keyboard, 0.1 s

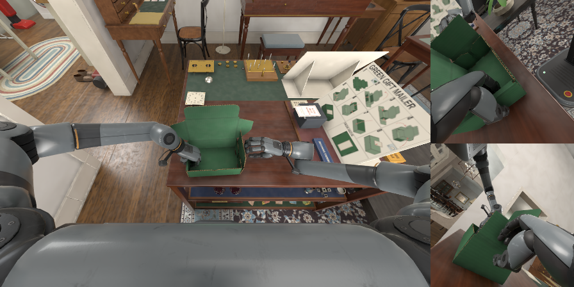R 147 581 315, -78 62 8, -62 -78 8, 31, tips 17 23 123, 26 70 125, 6 71 124, -15 71 121. L -118 648 293, -20 98 0, -98 -20 -4, 4, tips 16 -34 123, 24 -54 122, 6 -55 121, -13 -55 119. Base. Head 0 58. Camera 1468, 0 85 53, 100 0 0

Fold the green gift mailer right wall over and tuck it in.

R> a7 f2 q1 l2 L> x4
